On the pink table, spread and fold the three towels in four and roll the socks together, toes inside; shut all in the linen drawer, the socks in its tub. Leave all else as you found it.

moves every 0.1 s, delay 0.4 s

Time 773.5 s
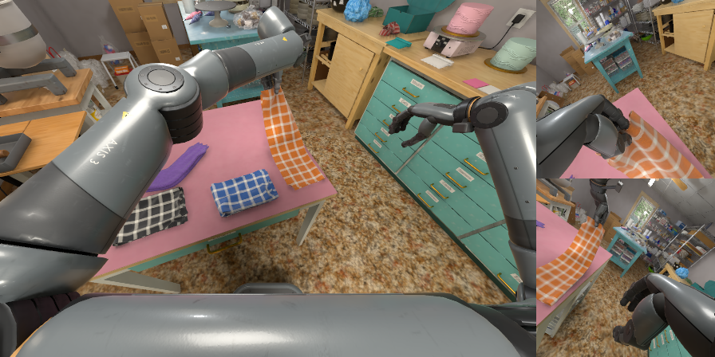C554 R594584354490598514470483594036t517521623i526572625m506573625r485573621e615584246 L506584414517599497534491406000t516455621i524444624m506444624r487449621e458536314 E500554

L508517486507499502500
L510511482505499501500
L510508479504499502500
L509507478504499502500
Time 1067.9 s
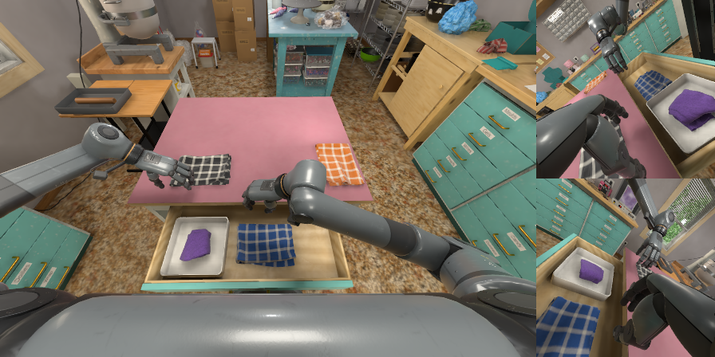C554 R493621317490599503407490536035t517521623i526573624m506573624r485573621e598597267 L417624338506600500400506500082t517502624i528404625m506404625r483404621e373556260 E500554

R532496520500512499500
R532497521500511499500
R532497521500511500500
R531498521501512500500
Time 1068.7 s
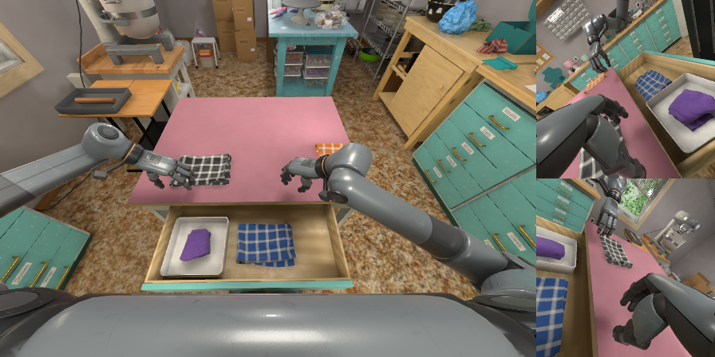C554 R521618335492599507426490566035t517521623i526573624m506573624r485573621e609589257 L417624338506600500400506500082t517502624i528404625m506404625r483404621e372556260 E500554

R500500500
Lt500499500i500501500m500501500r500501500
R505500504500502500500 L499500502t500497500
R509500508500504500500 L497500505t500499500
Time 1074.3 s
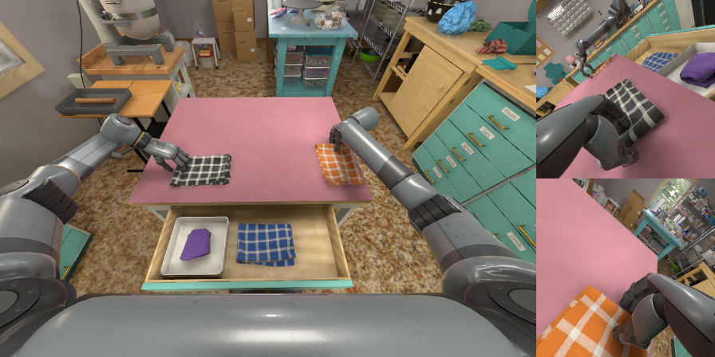C554 R571636400501600498498502600035t517521624i526572625m506572624r485573621e590587289 L405636366506600500400506501036t517479624i526427624m506427624r485427621e391570288 E500554

R501504497t503525491i499484495m500492498r500498500 L502502500t503475491i499515496m500509498r500503500
Rt503522491i499487496m500492498r500497500 L502502500t502480492i499513496m500509498r500504500
R500503498i499486496m500492498r500496500 Li499512496m500508498r500504500
R500502498t502515493i499487496r500496500 L501503500t502487494i499513496m500507498r500504500
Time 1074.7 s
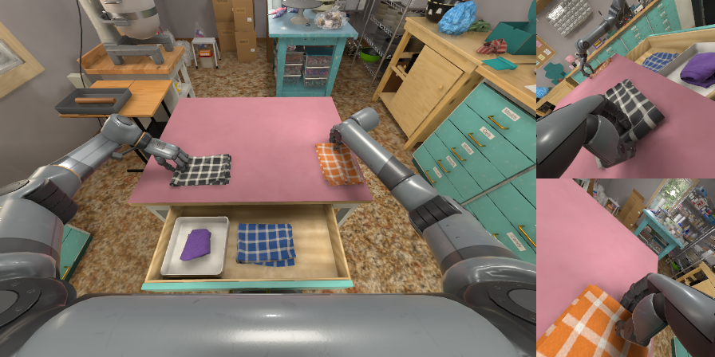C554 R571636399501600497498503600012t518536621i525563623m506567623r486566621e590587288 L406636366506600500400506501012t518461620i525435623m506432623r486432621e391570288 E500554

R500503497t502516493i499486496m500493499r500496500 L502504500t502486494i499514496m500508498r500504500
R500504497i499485495m500493498r500496500 Li499515496
R500504497t502518491i499484494m500492497 L502503499t503485493i499516495m500508498r500503500
R500505496i499483494m500492497r500497500 L502503499t503484492i499516494m500509497r500503500
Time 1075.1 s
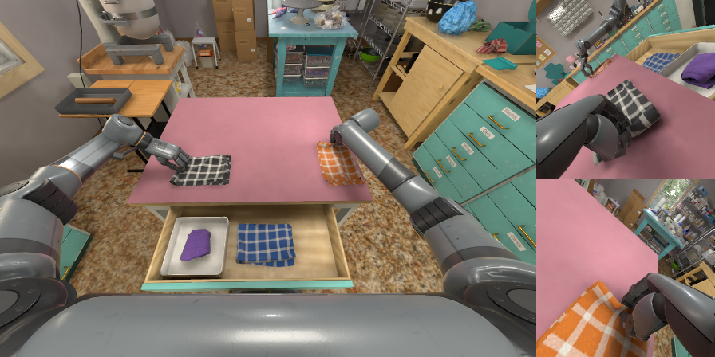C554 R571636398501600497499503600001t518544619i525560623m506563623r486562621e591587287 L407636366506600500400506501000t518453617i525437623m506437623r486436621e391570288 E500554

R500505496t502519491 L502504499t503483492i499517494
R500505496 L503504499r500502499
R500505496i498482493m500491497r500499499 L503503499t503482491m500509497
R500505496499500500500t503520490i498481493r500498499 Lt503481491i499517493r500502500
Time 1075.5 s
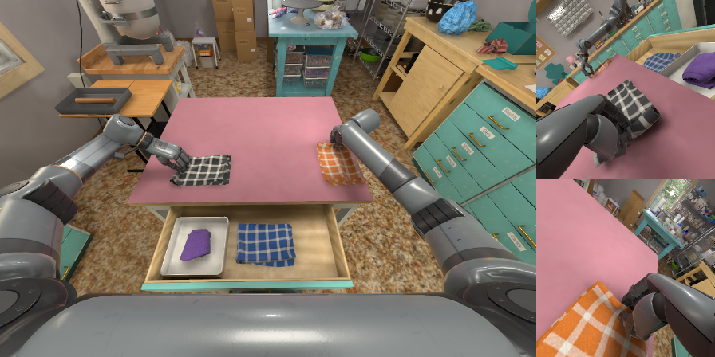C554 R571636397501600498499502600000t518545619i525561624m506562623r486558621e591588286 L408636366506600500400506500000t518453618i525438624m506439623r486440621e391570288 E500554

L502504499
Rm500490497r500499500 Lm500509496
Ri498480492 Lt503480490i499518493r500501500
Rt503521489m500490496r500499500 L501503500
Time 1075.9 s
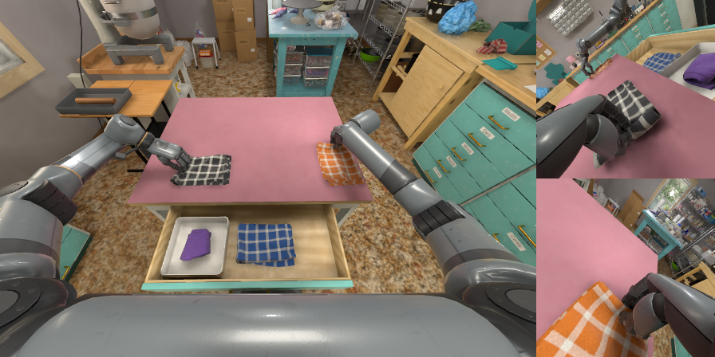C554 R571636397500600498499502600000t518545619i525561624m506561624r487557621e592588285 L409636366506600500400506500000t518454619i525439624m506439624r486442621e391570288 E500554

hold
hold
Rr500499500
Lm500510496
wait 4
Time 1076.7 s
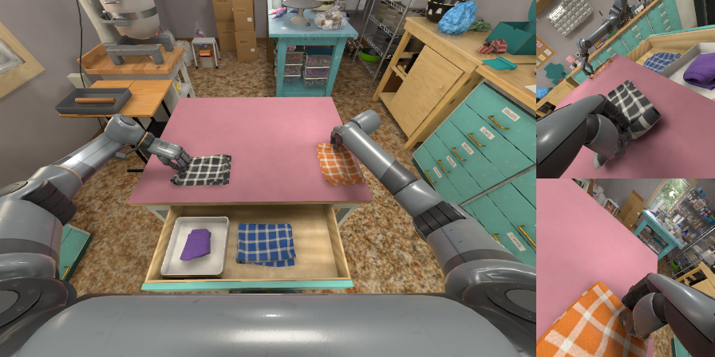C554 R571636397500600498499502600000t518545620i525561624m506560624r487555621e592588285 L409636366506600500400506501000t518454619i525439624m506439624r487443621e391570288 E500554

R501502498 L501501499
R501499498 L502497500
R501493499t503522489i498480492m500490496 L502491500r500501500
R501486499 L502486500
R500481498 L502483500
R499481498499501501500i498479492m500490496r500499500 L502481500
R500481498t503523488 L503481500
R501481497i498479491m500489495 L504481500
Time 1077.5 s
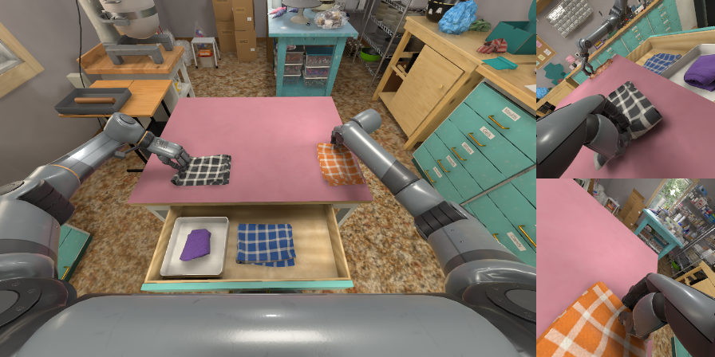C554 R571634395501600497499503600000t518545620i525560625m506560624r487555621e593587284 L409633365506600500400506501000t518453619i525438624m506439624r487444621e389568286 E500554

R500481496t503524488i498479491r500499500 L505481500
R500482494 L506481500
R500482493 L507482500
R500482493 L507483500
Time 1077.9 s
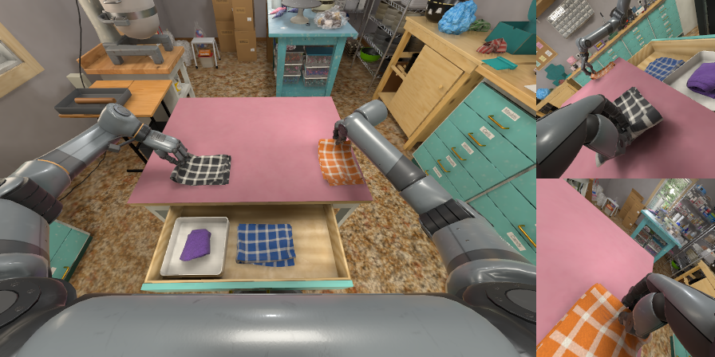C554 R571626395500600496499504600000t518544620i525560625m506560625r487554621e595585285 L410625365506600500400506501000t518453619i525438624m506439624r487444621e387565285 E500554

R500482493 L508483500
R501483492 L509484500
R501484491 L509484500
R500484490 L510483500
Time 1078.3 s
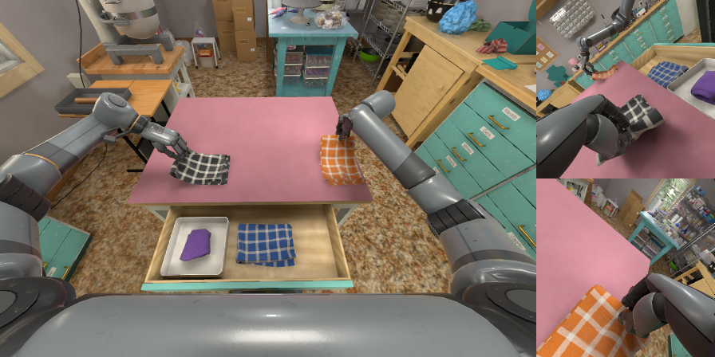C554 R571617392500600496499504600000t518544621i525560625m506560625r487553621e598584284 L413617365506600500400506501000t518453619i525438624m506439624r487444621e385562285 E500554

R500484490 L510483500500500501500
R500484489501499500500 L511484500
R500484489 L512485500500500502500
R501485488 L513485500
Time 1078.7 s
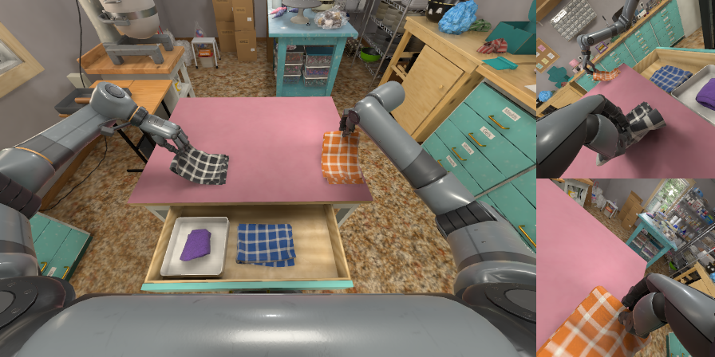C554 R571610388500600496499504600000t518544621i525560625m506560625r487553621e600582282 L417610365506600500400506501000t518453619i525438624m506439624r487444621e385559284 E500554

R501486488501499500500 L513486500500499502500
R500486488 L513486500500499502500
R500485488e508495493 L513486500500500502500
R500486487e508494493 L513486500
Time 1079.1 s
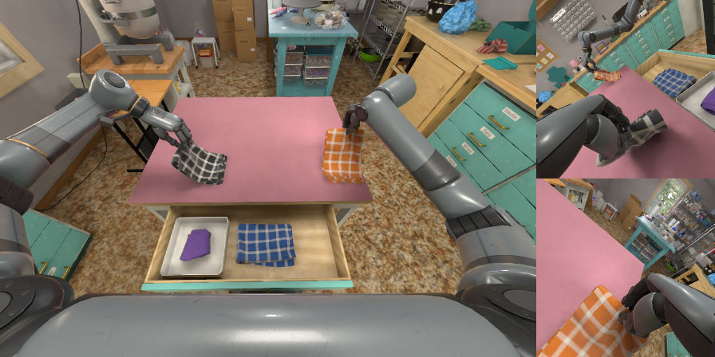C554 R571603383500600498498503600000t518544621i525560625m506560625r487553621e604581279 L422603365503600500400503501000t518453619i525438624m506439624r487444621e384556285 E500554

R500486487500500500500 L513486500
R499486487 L514487499500500500500
R500487486 L513488499
R500486486 L513488499
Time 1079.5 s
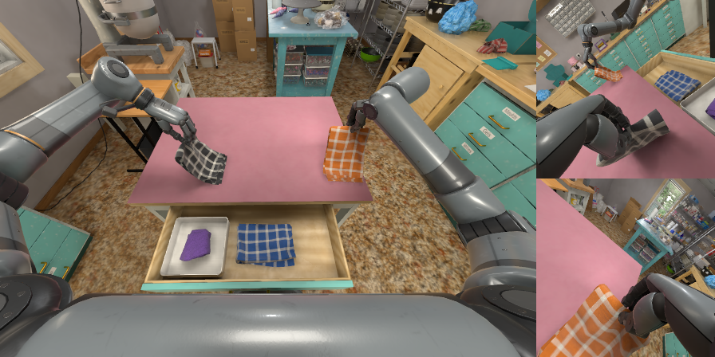C554 R572597378500600499498501600000t518544621i525560625m506560625r487553621e607580275 L428596366500600500400500500000t518453619i525438624m506439624r487444621e385553286 E500554

R499487486 L513489499
R500487486 L513489500
R500487486 L514489500
R500487486 L514489499
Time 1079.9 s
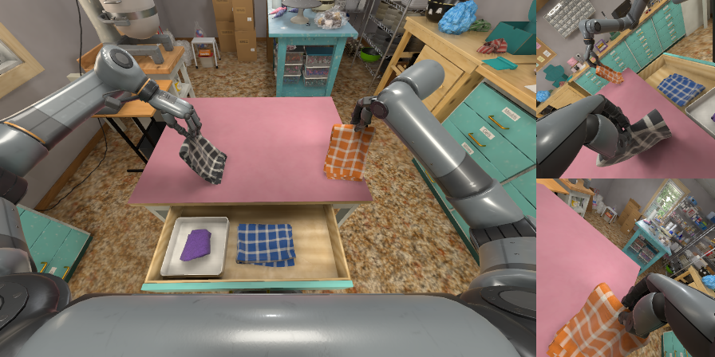C554 R571591372500600499498501600000t518544621i525560625m506560625r487553621e609579272 L434591365500600500400500500000t518453619i525438624m506439624r487444621e385552287 E500554

R499488485 L514489499i498519493
R499488485 L514489499
R499488485 L514489498
R499489485 L514489497t503479490i498519492m500511496r500501500
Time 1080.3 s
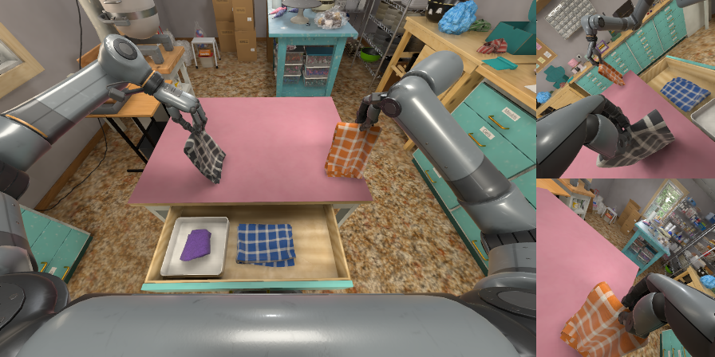C554 R571585365500600499497501600000t518544621i525560625m506560625r487553621e612577270 L440586365500600500400500500000t518453619i525438624m506439624r487444621e387550289 E500554

R499490486 L513490497
R499491488 L511491496t504479489i498520492
R499494491 L509493497t504478489m500512495r500501500
R500496494 L506495498
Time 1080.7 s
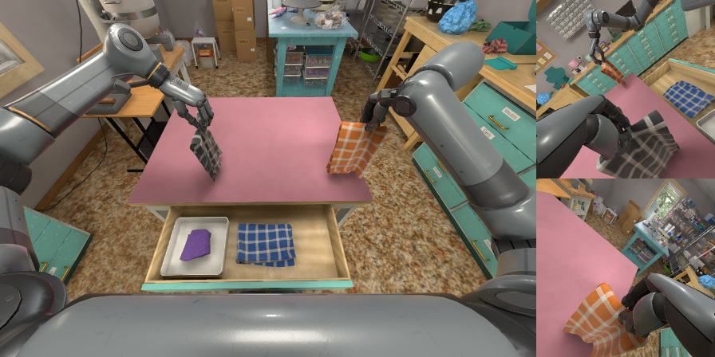C554 R571580359500600499497501600000t518544621i525560625m506560625r487553621e613577267 L446581364500600500400500500000t517454619i525439625m506439624r487444621e388549291 E500554

R500498497
Li498521491
Li498522491r500501500
Lt504478488
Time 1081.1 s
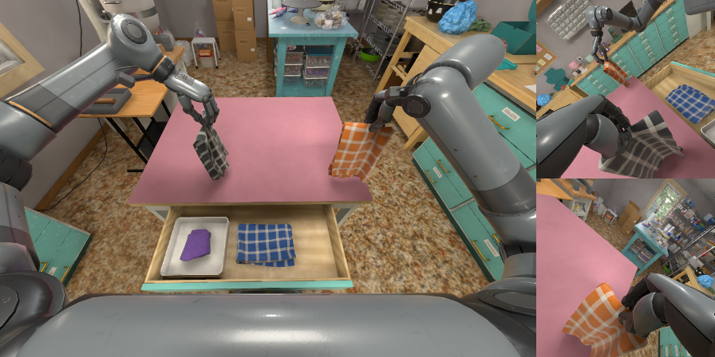C554 R571577354501600499497501600000t518544621i525560625m506560625r487553621e614576265 L451578363500600500400500500000t518453620i525438625m506439625r487445621e389548292 E500554

hold
hold
hold
hold
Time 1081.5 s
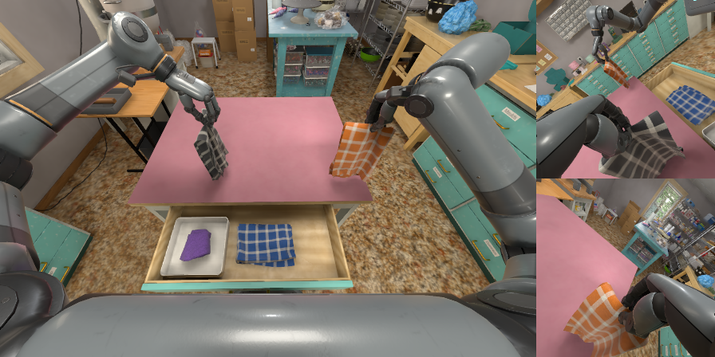C554 R571577353501600499497501600000t518544621i525560625m506560625r487553621e614576265 L451578363500600500400500500000t518453620i525438625m506439625r487446621e389548292 E500554

hold
hold
hold
hold
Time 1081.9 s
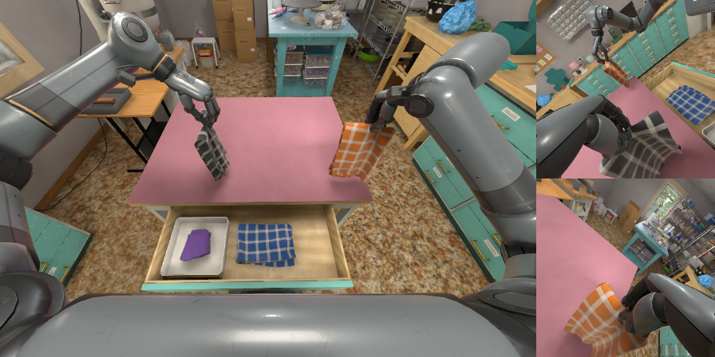C554 R571577353501600499497501600000t518544621i525560625m506560625r487553621e614576265 L451578363500600500400500500000t518453620i525438625m506439625r487446621e389548292 E500554

hold
hold
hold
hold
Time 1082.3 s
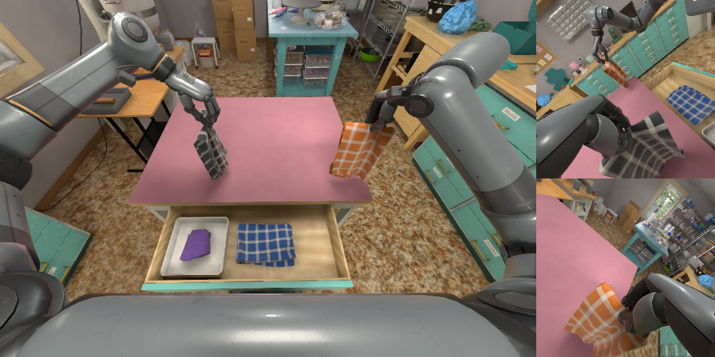C554 R571577353501600499497501600000t518544621i525560625m506560625r487553621e614576265 L451578363500600500400500500000t518453620i525438625m506439625r487446621e389548292 E500554

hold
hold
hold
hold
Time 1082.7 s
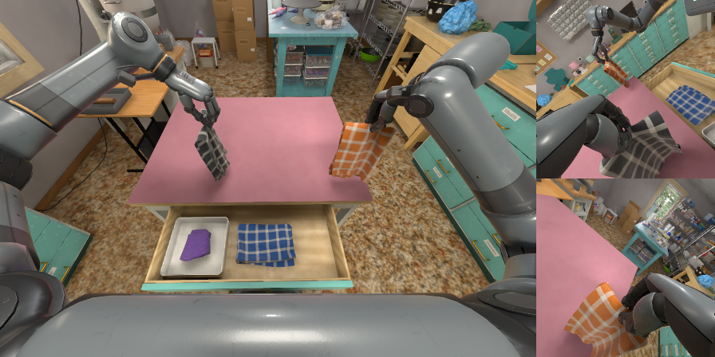C554 R571577353501600499497501600000t518544621i525560625m506560625r487553621e614576265 L451578363500600500400500500000t518453620i525438625m506439625r487446621e389548292 E500554

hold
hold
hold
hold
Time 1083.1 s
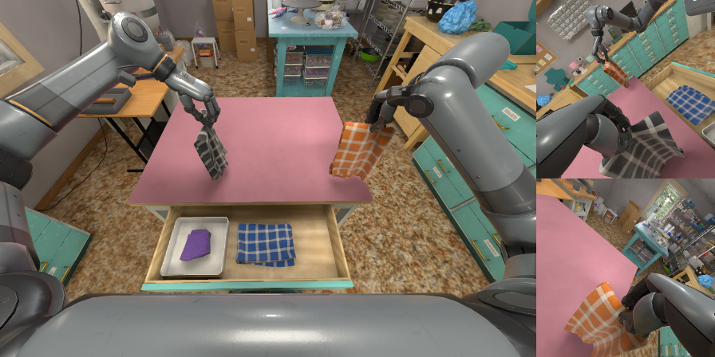C554 R571577353501600499497501600000t518544621i525560625m506560625r487553621e614576265 L451578363500600500400500500000t518453620i525438625m506439625r487446621e389548292 E500554

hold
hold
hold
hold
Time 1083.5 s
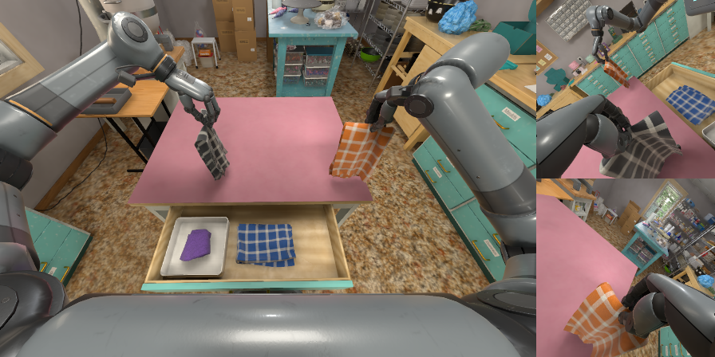C554 R571577353501600499497501600000t518544621i525560625m506560625r487553621e614576265 L451578363500600500400500500000t518453620i525438625m506439625r487446621e389548292 E500554

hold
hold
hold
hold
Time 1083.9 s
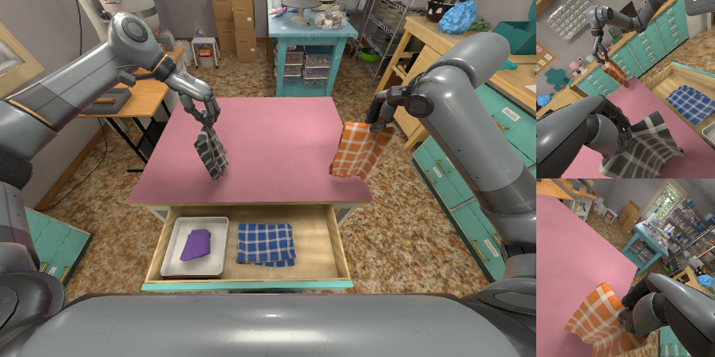C554 R571577353501600499497501600000t518544621i525560625m506560625r487553621e614576265 L451578363500600500400500500000t518453620i525438625m506439625r487446621e389548292 E500554

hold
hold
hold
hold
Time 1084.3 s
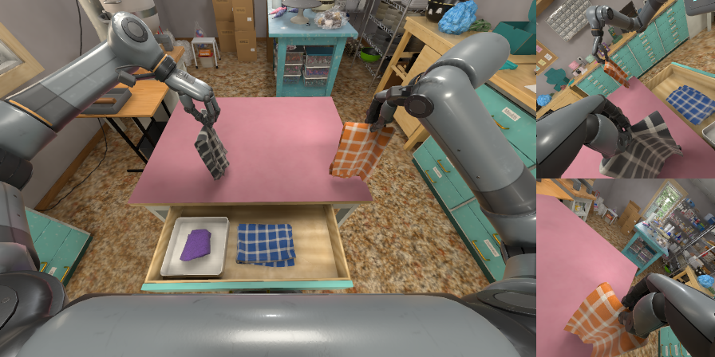C554 R571577353501600499497501600000t518544621i525560625m506560625r487553621e614576265 L451578363500600500400500500000t518453620i525438625m506439625r487446621e389548292 E500554

B497500500
B487500500
B472500500
B459500499
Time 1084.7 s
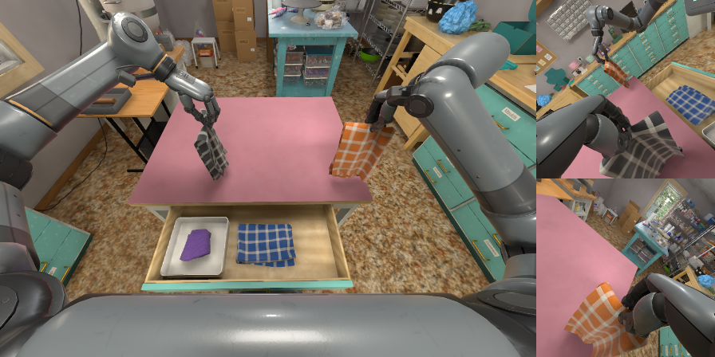C554 R571577353501600499497501600000t518544621i525560625m506560625r487553621e614576265 L451578363500600500400500500000t518453620i525438625m506439625r487446621e389548292 E500554

B452500499
B453500499
B462500499
B477500499
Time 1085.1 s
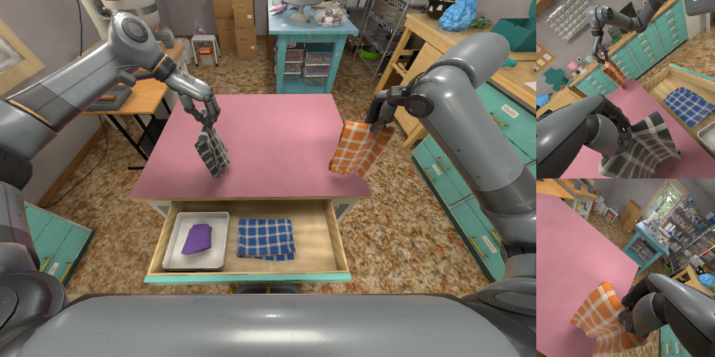C555 R571577353501600498497502600000t518544621i525560625m506560625r487553621e614576263 L451578362500600499400500500000t518453620i525438625m506439625r487446621e389548290 E500554

hold
hold
hold
hold
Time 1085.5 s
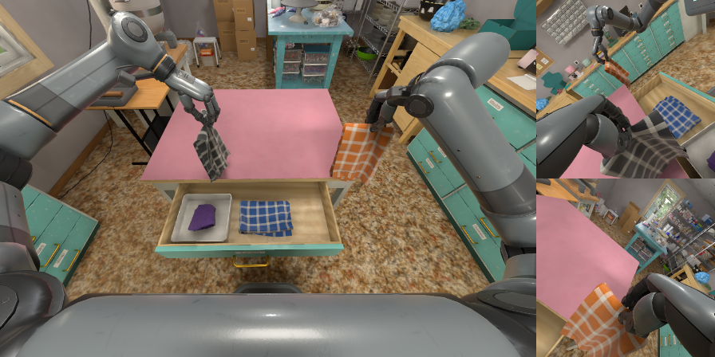C554 R571576354501600499497501600000t518544621i525560625m506560625r487553621e614576267 L451577363500600500400500500000t518453620i525438625m506439625r487446621e389548293 E500554

hold
hold
hold
hold
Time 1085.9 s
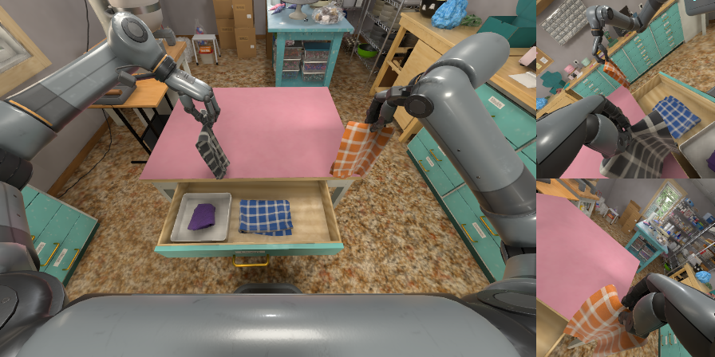C555 R571577353501600498497502600000t518544621i525560625m506560625r487553621e614576265 L451578363500600500400500500000t518453620i525438625m506439625r487446621e389548291 E500554

hold
hold
hold
hold
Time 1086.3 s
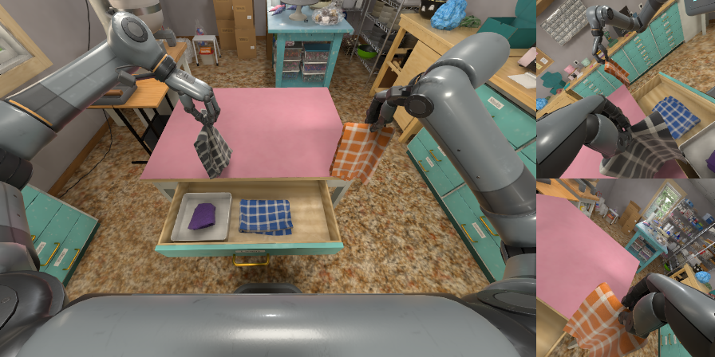C555 R571577353501600499497501600000t518544621i525560625m506560625r487553621e614576265 L451578363500600500400500500000t518453620i525438625m506439625r487446621e389548291 E500554

hold
hold
L501499496
L503499493
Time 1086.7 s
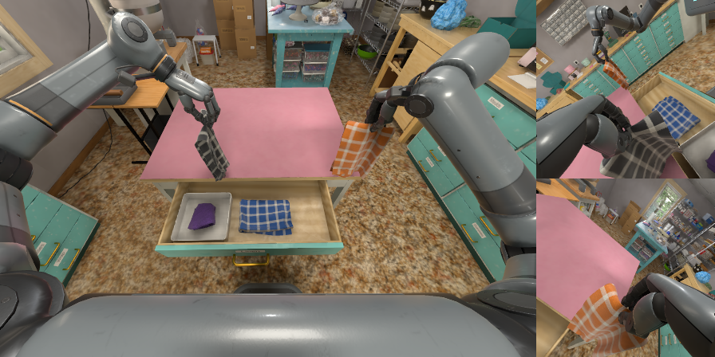C554 R571577353501600499497501600000t518544621i525560625m506560625r487553621e614576265 L451578363500600500400500500000t518453620i525438625m506439625r487446621e389548292 E500554

L505499490500500499500
L506499487
L507500484500500499500
L507500482
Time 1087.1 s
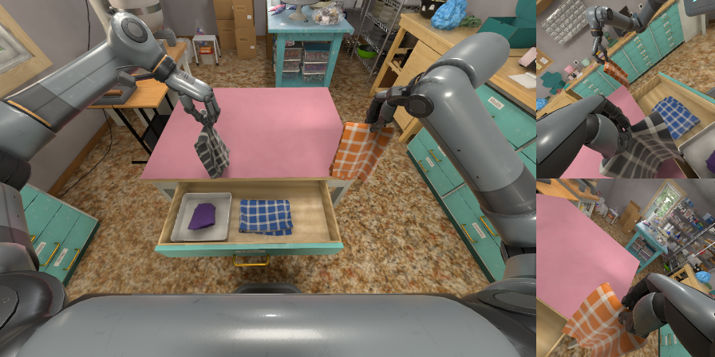C554 R571577353501600499497501600000t518544621i525560625m506560625r487553621e614576265 L452578361500600500400500500000t518453620i525438625m506439625r487446621e388548291 E500554

L508499482500500499500
L508499482
L508500482500500499500
L508500482
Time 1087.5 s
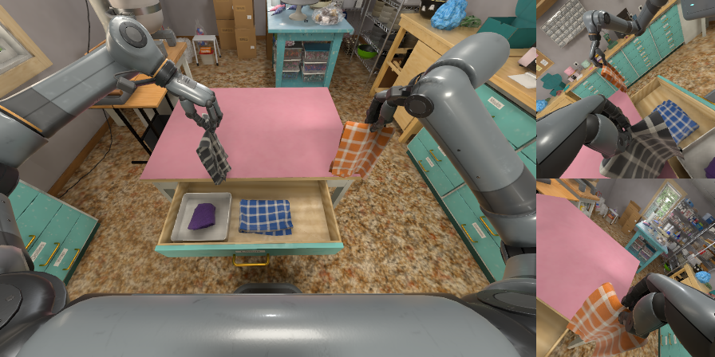C554 R571577353501600499497501600000t518544621i525560625m506560625r487553621e614576265 L455578355502600500400502500000t518453620i525438625m506439625r487446621e385548287 E500554

L508500482500500498500
L507500482
L507501482
L507502482
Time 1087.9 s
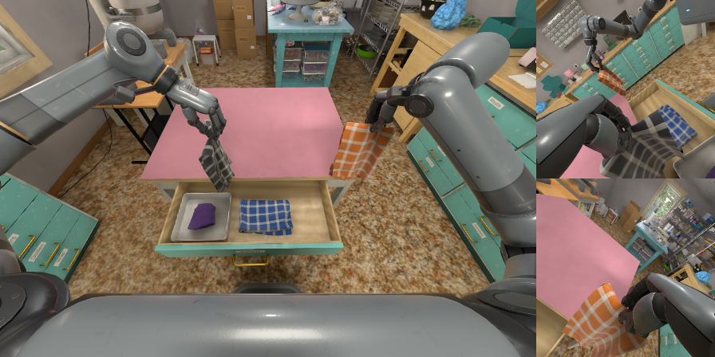C554 R571577353500600499497501600000t518544621i525560625m506560625r487553621e614576265 L458578347502600500400502500000t518453620i525438625m506439625r487446621e382547283 E500554

L507504482499500499500
L507505482
L507507483500500499500
L507508484
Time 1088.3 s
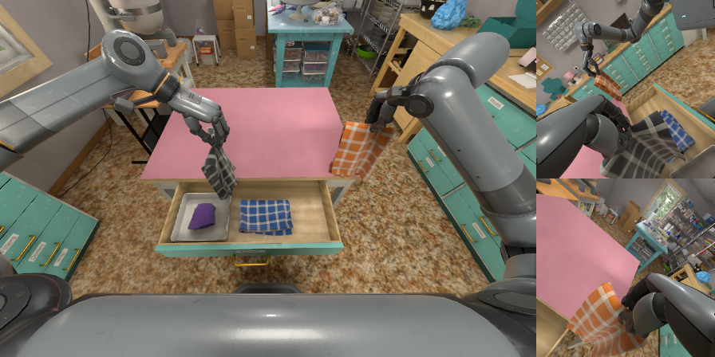C554 R571577353501600499497501600000t518544621i525560625m506560625r487553621e614576265 L462578339504600501400504500000t518453620i525438625m506439625r487446621e379546278 E500554

L508510485
L508512488
L507515491
L506517493
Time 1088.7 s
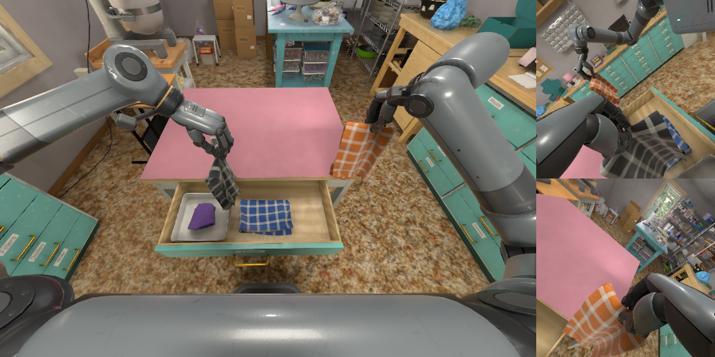C554 R571577353501600499497501600000t518544621i525560625m506560625r487553621e614576265 L465581331505600500400505500000t518453620i525438625m506439625r487446621e377546275 E500554

L505518495
L504518496
L502519497
L502519499
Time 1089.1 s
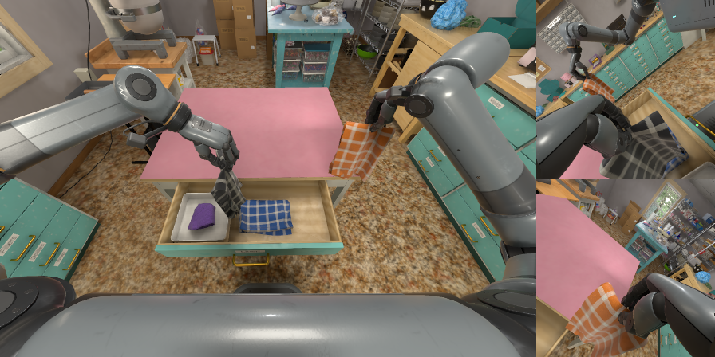C554 R571577353501600499497501600000t518544621i525560625m506560625r487553621e614576265 L468588327505600500400505500000t518453620i525438625m506439625r487446621e376548273 E500554

L501517499
L501515500
L500511500
L500507499
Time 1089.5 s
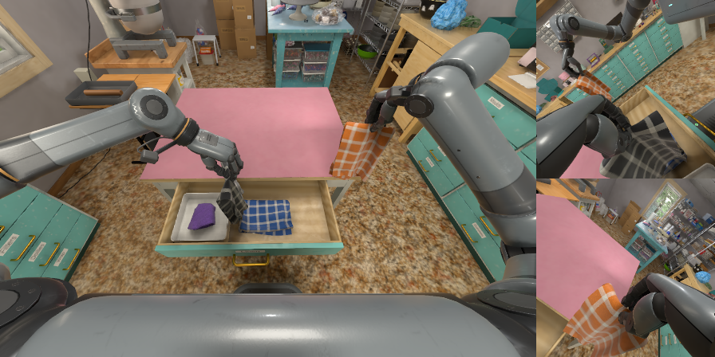C554 R571577353501600499497501600000t518544621i525560625m506560625r487553621e614576265 L470596326505600500400505500000t518453620i525438625m506439625r487446621e377551273 E500554

L500503499
hold
L500500500
hold
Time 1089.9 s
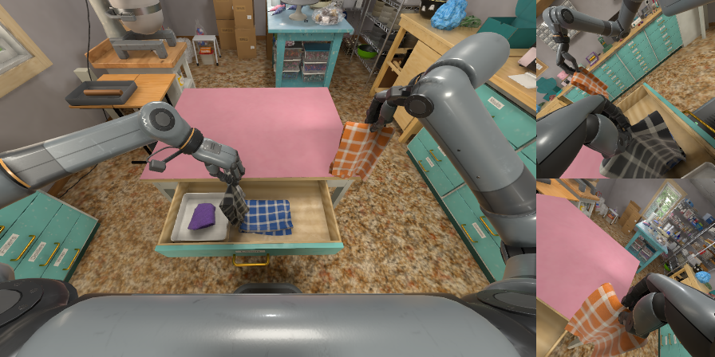C554 R571577353501600499497501600000t518544621i525560625m506560625r487553621e614576265 L470601325505600500400505500000t518453620i525438625m506439625r487446621e377553273 E500554

hold
hold
hold
hold
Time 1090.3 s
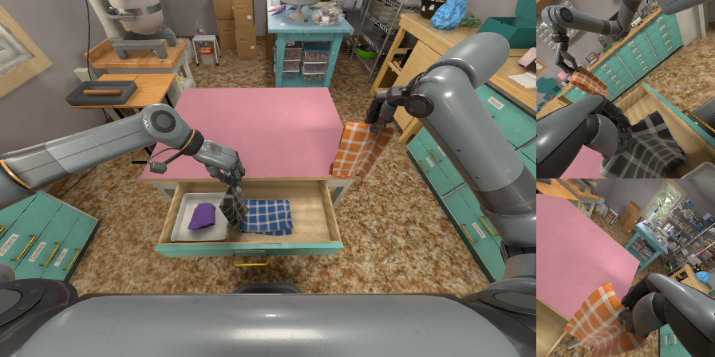C554 R571577353501600499497501600000t518544621i525560625m506560625r487553621e614576265 L470602325505600500400505500000t518453620i525438625m506439625r487446621e377553273 E500554

hold
hold
hold
hold
hold
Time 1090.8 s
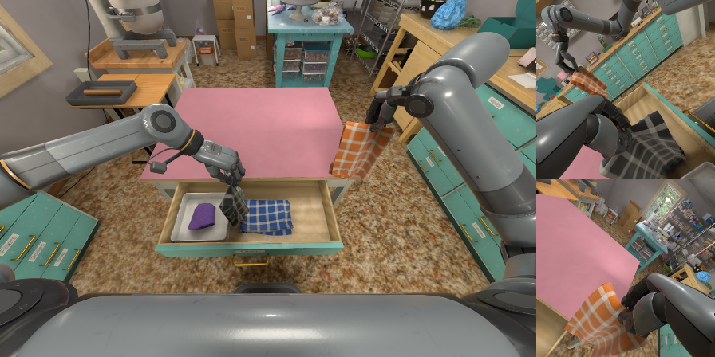C554 R571577353501600499497501600000t518544621i525560625m506560625r487553621e614576265 L470602325505600500400505500000t518453620i525438625m506439625r487446621e377553273 E500554

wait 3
L498501500
L497503500
L495505500
L494507501
L495510501
L496512500
L497512500
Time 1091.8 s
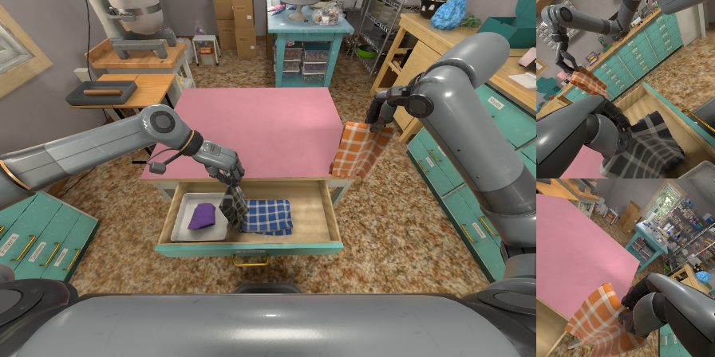C554 R571577353501600499497501600000t518544621i525560625m506560625r487553621e614576265 L469603325505600500400505500000t518453620i525438625m506439625r487446621e376553272 E500554

L499512501
L504510501
L509507500
L511504500
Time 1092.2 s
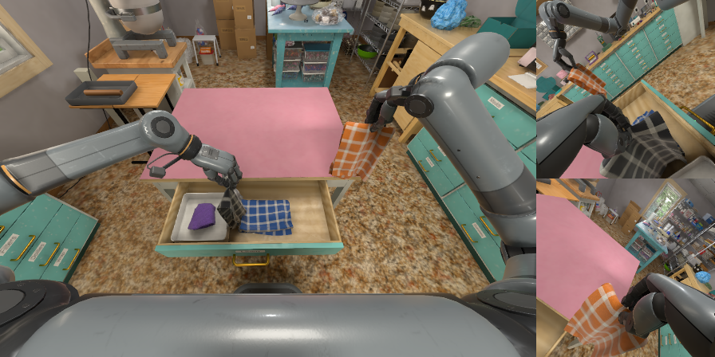C554 R571577353501600499497501600000t518544621i525560625m506560625r487553621e614576265 L467607326505600500400505500000t518453620i525438625m506439625r487446621e376555271 E500554

L512503499
L512503499
L512504500
L512505500
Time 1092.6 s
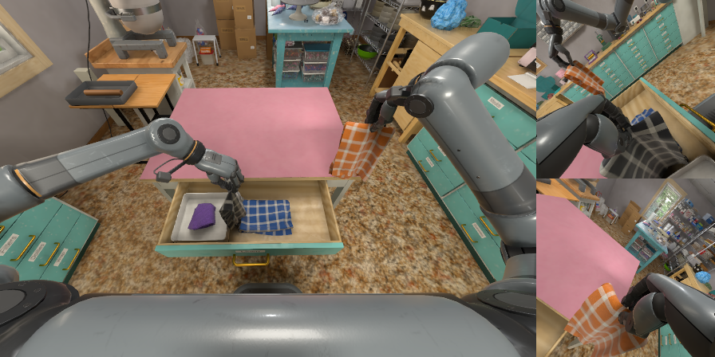C554 R571577353501600499497501600000t518544621i525560625m506560625r487553621e614576265 L469611326505600500400505500000t518453620i525438625m506439625r487446621e378557273 E500554

L512505500
L512505500
L511505500
L511505499
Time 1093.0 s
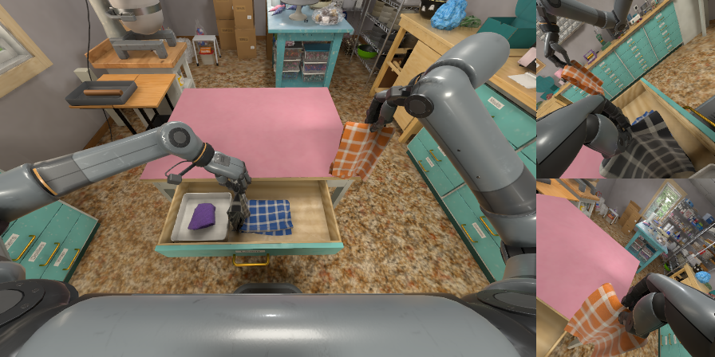C554 R571577353501600499497501600000t518544621i525560625m506560625r487553621e614576265 L474613326505600500400505500000t518453620i525438625m506439625r487446621e380560277 E500554

L511506499
L511506500
L511506500
L511506500
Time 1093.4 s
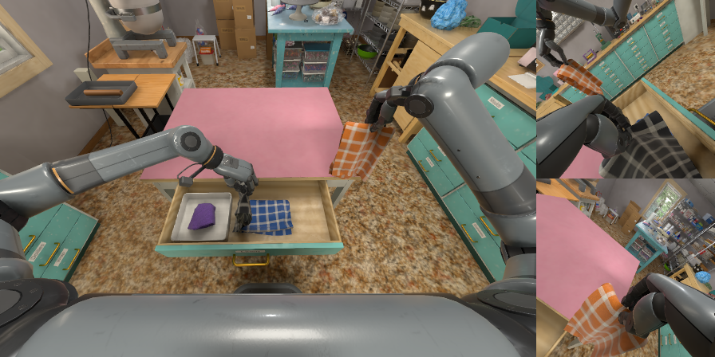C554 R571577353501600499497501600000t518544621i525560625m506560625r487553621e614576265 L479616326505600500400505500000t518453620i525438625m506439625r487446621e383562280 E500554

L511506499
L510507499
L510507499
L511507500
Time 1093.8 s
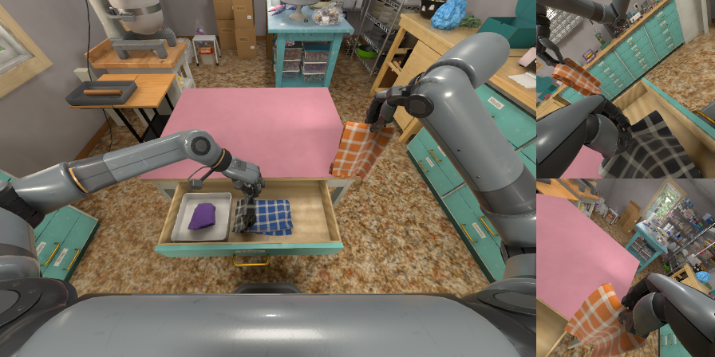C554 R571577353501600499497501600000t518544621i525560625m506560625r487553621e614576265 L484618326505600500400505500000t518453620i525438625m506439625r487446621e385565283 E500554

L511507500
L510507500
L510507499
L510508499
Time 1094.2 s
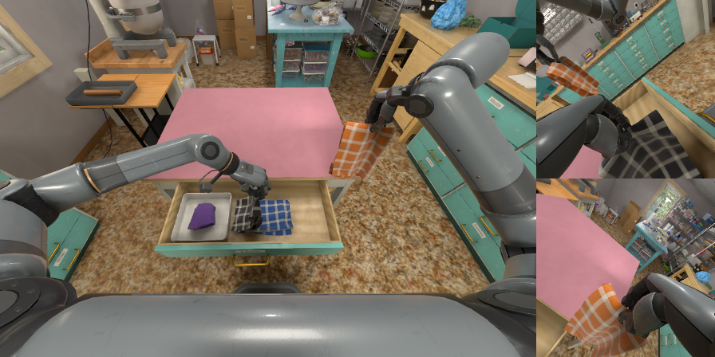C554 R571577353501600499497501600000t518544621i525560625m506560625r487553621e614576265 L489622326505600500400505500000t518453620i525438625m506439625r487446621e389567286 E500554

L510508500
L509508500
L510508499
L510508500501500501500
